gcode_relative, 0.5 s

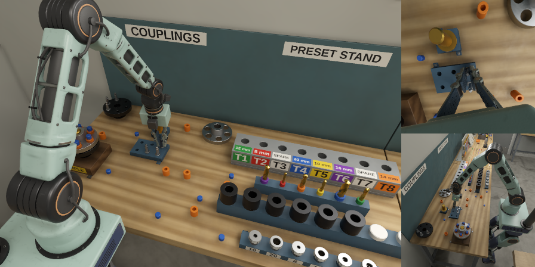R 510 -34 49, 14 2 -99, 11 -99 0, 11. Base. Camera -225 -414 797, 72 21 -66, 28 -96 -1

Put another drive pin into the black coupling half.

G91 G1 X2.3 Y2.9 Z40.0 A0.0 B0.0 C0.0 S0.0
